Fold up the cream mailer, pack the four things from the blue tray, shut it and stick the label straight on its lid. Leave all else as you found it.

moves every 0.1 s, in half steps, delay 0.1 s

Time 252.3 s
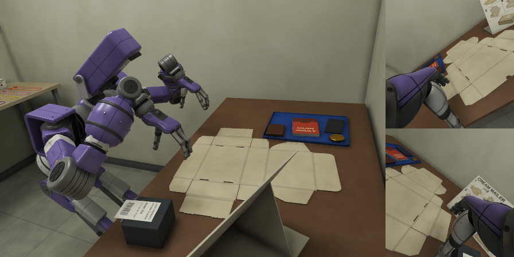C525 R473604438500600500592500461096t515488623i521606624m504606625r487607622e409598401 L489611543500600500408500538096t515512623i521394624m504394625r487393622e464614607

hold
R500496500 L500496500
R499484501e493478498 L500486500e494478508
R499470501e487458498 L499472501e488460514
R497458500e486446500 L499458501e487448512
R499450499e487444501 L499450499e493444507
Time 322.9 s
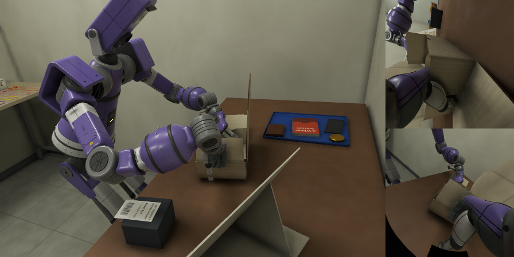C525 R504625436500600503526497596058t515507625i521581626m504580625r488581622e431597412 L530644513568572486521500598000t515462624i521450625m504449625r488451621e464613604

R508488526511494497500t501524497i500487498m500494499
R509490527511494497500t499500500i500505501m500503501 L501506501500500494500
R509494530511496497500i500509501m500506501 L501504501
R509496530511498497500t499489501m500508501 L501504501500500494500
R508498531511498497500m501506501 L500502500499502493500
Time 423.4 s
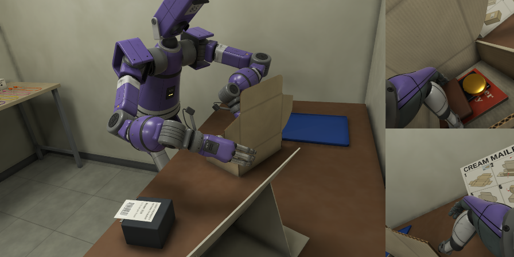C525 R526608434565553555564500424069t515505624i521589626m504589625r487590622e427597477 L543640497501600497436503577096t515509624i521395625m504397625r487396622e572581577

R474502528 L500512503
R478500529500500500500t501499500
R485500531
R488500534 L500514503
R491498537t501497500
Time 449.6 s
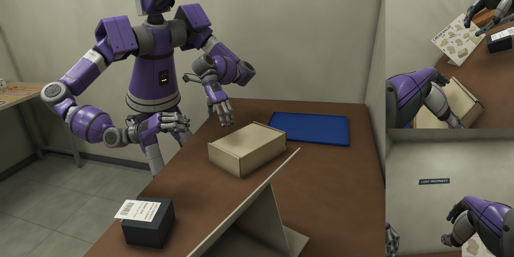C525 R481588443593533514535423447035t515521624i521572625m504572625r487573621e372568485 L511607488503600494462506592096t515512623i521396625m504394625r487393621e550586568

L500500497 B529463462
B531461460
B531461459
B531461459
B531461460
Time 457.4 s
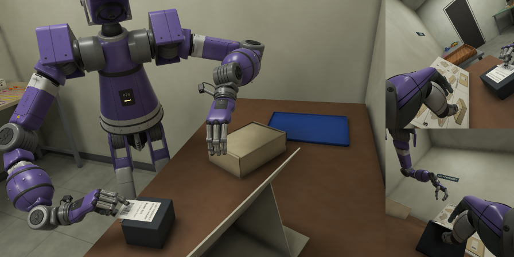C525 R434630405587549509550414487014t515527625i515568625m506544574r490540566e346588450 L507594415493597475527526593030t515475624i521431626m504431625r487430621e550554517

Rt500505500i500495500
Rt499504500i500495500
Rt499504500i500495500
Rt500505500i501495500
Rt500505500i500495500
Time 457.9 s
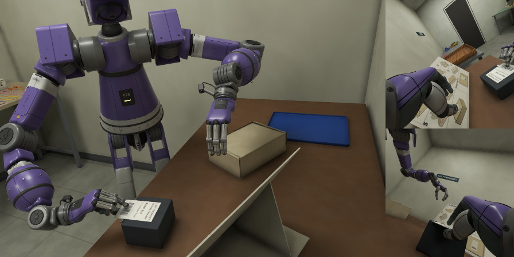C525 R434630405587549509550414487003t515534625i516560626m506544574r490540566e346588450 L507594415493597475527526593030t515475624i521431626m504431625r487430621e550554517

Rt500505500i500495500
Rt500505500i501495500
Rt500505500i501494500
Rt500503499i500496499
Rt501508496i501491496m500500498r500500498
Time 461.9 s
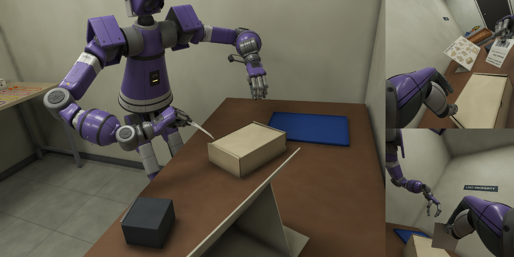C525 R486599476578549538552414504000t515542623i517552625m506545563r490543556e375572482 L554594511502597474493526596030t515475624i521431626m504431625r487430622e559554621

hold
hold
hold
hold
hold
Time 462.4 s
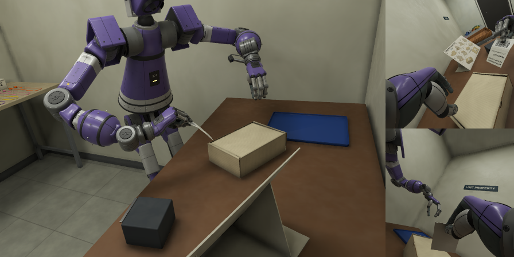C525 R486599475578549538552414504000t515542623i517552625m506545563r490543556e375572482 L553594510502597474493526596030t515475624i521431626m504431625r487430622e559554620

hold
hold
Re503484489
Re505470479
Re506466477
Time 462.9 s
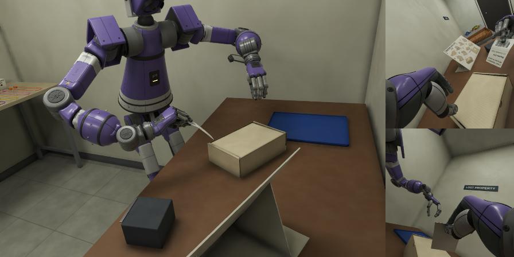C525 R486599475578549538551414504000t515542623i517552625m506545563r490543556e375571481 L553594510502597474493526596030t515475624i521431626m504431625r487430622e559554620

Re507466479
Rt505511496i502489496e509466480
Re510468482
Re513466482
Re514466483
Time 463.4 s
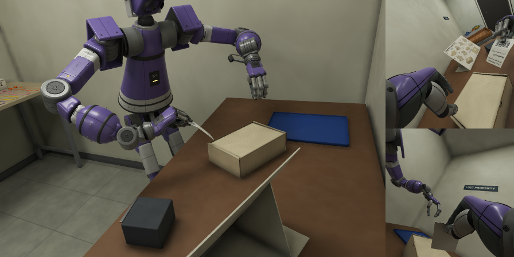C525 R486599475578549538551414504000t516542623i517552625m506545563r490543556e378561474 L553594510502597474493526596030t515475624i521431626m504431625r487430622e559554620

Re516466482
Re519468482
R517500506500512500500e510484490
R546498519500534500500e496516507 L500496500
R566500531500546500500 L506502497503508500500
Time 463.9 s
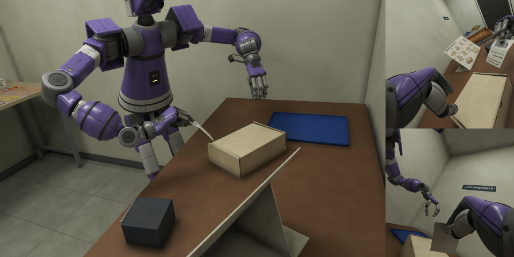C525 R489599476581549533551414500000t516542623i517552625m506545563r490543556e381555471 L553594510502597475493526596030t515475624i521431626m504431625r487430622e559554620

R566498531499548501500 L517510492507522499500
R562500529499546501500 L524520485511532497500
R557500528499544499500e513596546 L526520484511536497500
R557498528500542497500e532588542 L523518483510536499500
R562496527499544499500e556576532 L526516484511536497500
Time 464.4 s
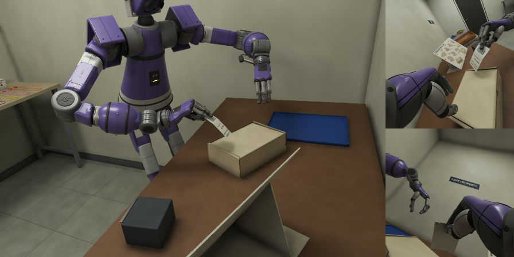C525 R506599482587549498547414480000t516542623i517552625m506545563r490543556e381573479 L558598508498598482516518597030t515475624i521431626m504431625r487430622e560556614

R570498527500550500500e584572530 L529520484513538496500
R579502530499556501500 L531526481513544496500
R580502531499558501500 L531528481513546493500
R573504532499548501500 L530528479511544492500
R560510528500528500500 L529526481511544492500
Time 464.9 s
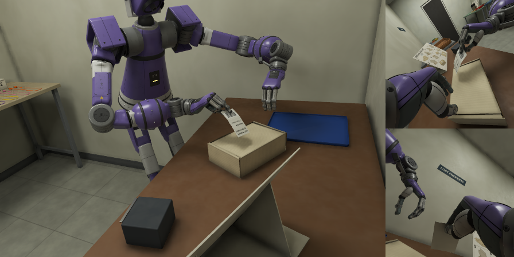C525 R527599490576549457533414461000t516542623i517552625m506545563r490543556e411596493 L567605503497600496555505583030t515475624i521431626m504431625r487430621e560562592

R549516522500512500500 L523522483509536492500
R545518521 L510512490506520494500
R536516520
hold
R504502504 L501500501
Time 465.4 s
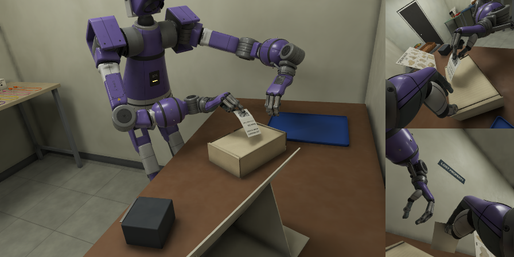C525 R537603494573549453531414459000t516542623i517552625m506545563r490543556e422599500 L569607501500600500569500573030t515475624i521431626m504431625r487430622e559562582

hold
hold
hold
R501506496506504492500e506500503
R502514490513506482500
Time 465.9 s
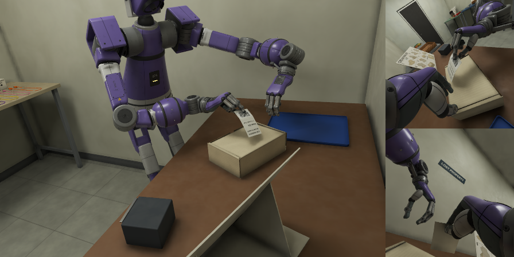C525 R537603494574549453530414458000t516542623i517552625m506545563r490543556e422600501 L570607501500600500569499573030t515475624i521431626m504431625r487430622e559562582

R503518489516508479500
R503516492516508482500
R503508494
R501502499504502496500
hold
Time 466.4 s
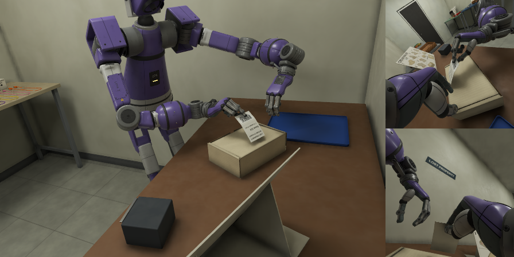C525 R537606492578543454516416448000t516542623i517552625m506545563r490543556e424601505 L570608501500600500569499573030t515475624i521431626m504431625r487430622e559562583

R500502500500500500500
R500502500 L499500499
R500508500 L490504487
R500512500i502488495 L479510476
R500516500 L475512468
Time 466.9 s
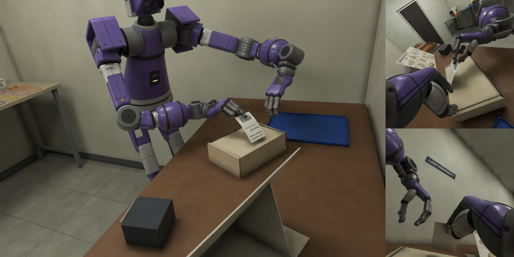C525 R537607492578543454516416447000t516542623i517552625m506545563r490543556e424602505 L568608499500600500569499573030t515475624i521431626m504431625r487430622e559562582

R500516503 L474512470
R499518504 L467514468
R496520507 L458516468
R493522507 L454516464
R493522507 L455516465
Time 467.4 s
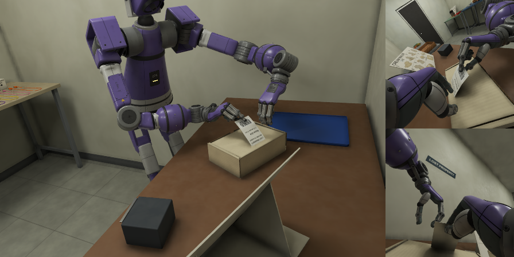C525 R537612493578543454516416448000t516542623i517552625m506545563r490543556e424602507 L559612491500600501568499573030t515475624i521431626m504431625r487430622e556564576

R494522508 L457518469e490506481
R496520507 L460518472
R496522507 L460518472
R497520506 L461518477
R497514503 L475522485
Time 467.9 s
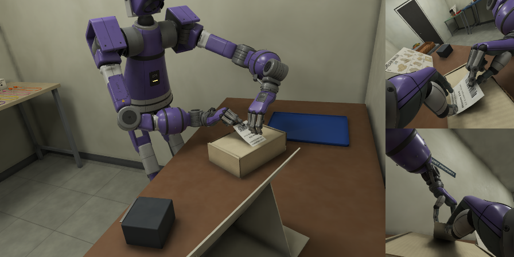C525 R535618495578543454516416448000t516542623i517552625m506545563r490543556e423604509 L548617483500600501569499573030t515475624i521431626m504431625r487430622e553567570

R499504501 L490526498
L497528506
L499526504
L499520501
L499516501
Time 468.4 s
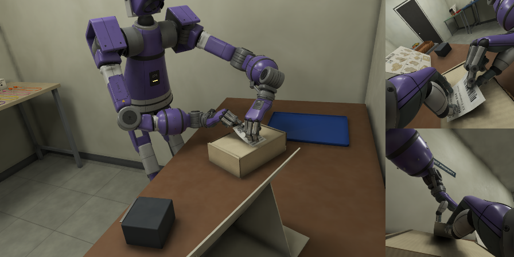C525 R535619495578543454516416448000t516542623i517552625m506545563r490543556e423604509 L546623482500600500568499573030t515475624i521431626m504431625r487430622e551570569

L499512501
L497512503
L499512501
L499516504
hold
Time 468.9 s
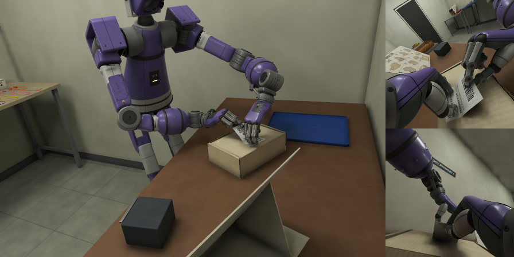C525 R535619495578543454516416447000t516542623i517552625m506545563r490543556e423604509 L545625482500600500568500573029t516475624i521432625m504431625r487430622e550571569

Li500498500
Lt499500501m500499501
Rt505511497
L501516504
L501520504
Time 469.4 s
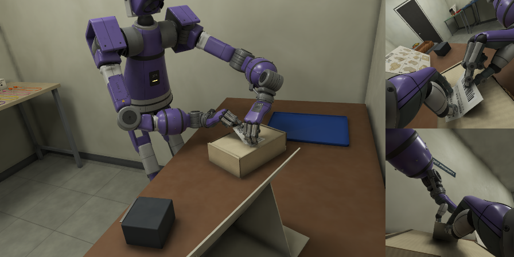C525 R535619496578543454516416447000t516542624i517552625m506545563r490543556e423604509 L545625482500600500568500573029t515475624i521431625m504431625r487430622e550571569

L500522503
L500524503t499501500
L501526504
L501526504t499501500
hold
Li500500501
hold
Lm500498502
hold
Rt504508497i501490496
R503500497t501503499i500497499 Li500498500m500497501
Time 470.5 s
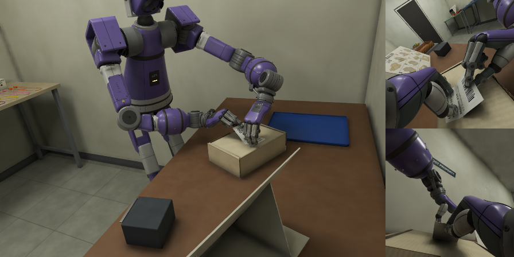C525 R535619496578543454516416447000t516542624i517552625m506545563r490543556e423604509 L545625482500600499568500573029t515476624i521432626m504432625r487430622e550572569

Rt500499500i500501500 Lm500496501
R504500496t500499500i500501500
Rt500498500i500502500
R504502496t501497500i500502500
R504502496t501493500i500506500m500500502r500499501
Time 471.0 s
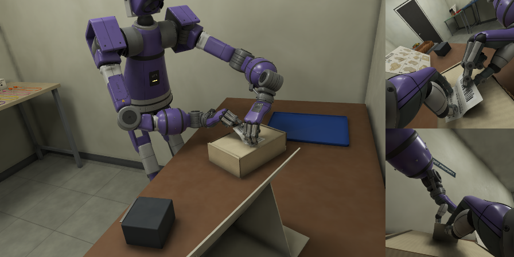C525 R535619495578543454515416448000t515540624i517555625m506545563r490543556e424604509 L545625482500600499568500573030t515476624i521431625m504431625r487430622e550572569

R504500496t501485500i499512500m500501504r500499505
R504500496t501479500i499515500m500499506r500497506 Lt499500501i500498501m501496502
R501500499t501480499i499511500m500499503r500498506
R500502503t502485499m500498505r500499505e501498496
R498502507t502491500m500499505 Lm500496502
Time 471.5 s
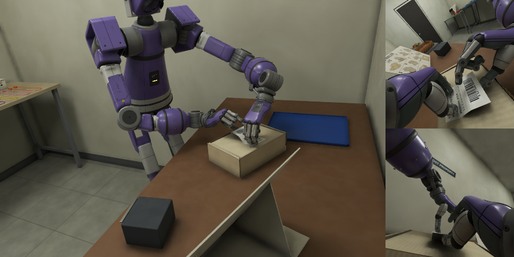C525 R535619495578543454515416448023t514519623i516570625m506544569r490540563e424604509 L545625482500600500568500573029t515475625i521431626m505431625r487430622e550572569

R498500507t503498501m500500505r500500502
R496502504t500506501 Lt499501500
R497502503t499509501
R497502503
R497502506 Li499498500
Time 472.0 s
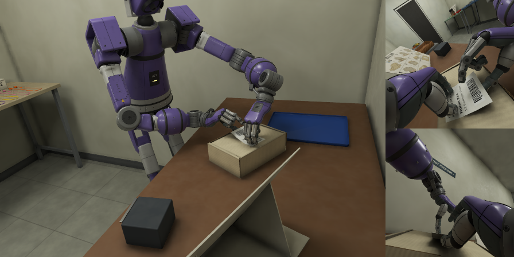C525 R534619497578543454515416448022t515520624i515571625m506544574r490540566e423604509 L545625482500600499568500573030t515475625i521431626m504431625r487430622e550572569

R496502504 Lt498501500m499496501
R494502506
R488502514 Lm499496502
R483504525
R477502531 L501524504t499502501
